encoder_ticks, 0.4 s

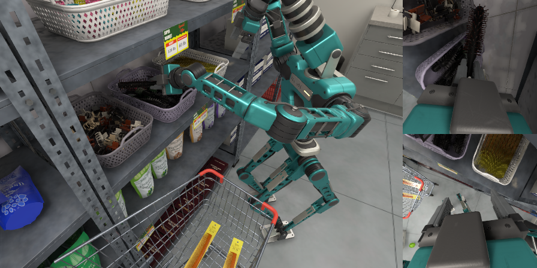R joints 158 16 -110 89 131 -109 68, 348 -105 1217, 25 -34 -91, -18 -94 30, 94. L joints 107 16 -92 64 -77 36 -113, 662 -55 1121, 59 -67 -45, -3 -57 82, 17. Torso joints 107. Camera 640 689 1543, -15 -72 -68, -98 20 0
3850,2231,797,3056,3540,808,2818,94,3265,2229,1004,2776,1175,2461,758,17,107

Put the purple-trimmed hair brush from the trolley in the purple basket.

3850,2231,797,3056,3540,808,2818,94,3190,2036,1071,2533,1233,2523,519,0,107
